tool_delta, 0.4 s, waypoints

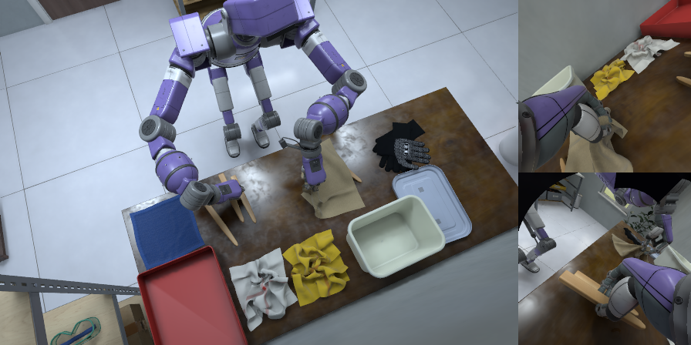R -103 1153 349, 2 100 1, 90 -2 44, 17, tips 15 29 124, 24 62 125, 7 62 125, -10 42 56. L 166 1104 379, 0 100 1, -33 -1 94, 0, tips 16 -42 122, 23 -56 125, 6 -54 124, -10 -43 56. Base. Camera 1200, 0 94 35, 100 0 0

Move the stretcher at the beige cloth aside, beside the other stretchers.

R502480518500500500485t501514496i499493498m500493497r500500500 L527503516500500500501t501492497i499505498m500502498r500500500 B500500500
